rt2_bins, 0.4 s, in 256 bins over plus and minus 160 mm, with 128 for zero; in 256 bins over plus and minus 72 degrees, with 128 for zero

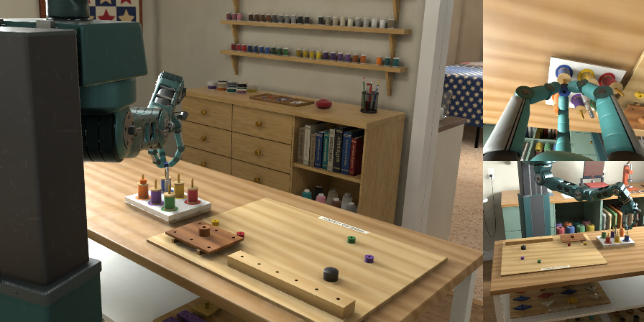R 688 255 957, 2 -1 -100, -64 -77 -1, 15, tips 0 -14 152, 15 9 152, -14 8 152. Base. Camera -633 -582 1404, 88 39 -27, 42 -91 2

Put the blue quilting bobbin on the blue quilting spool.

0 128 128 120 128 128 128 254 128 128 128 128 128 128 128 128 128 128 128 128
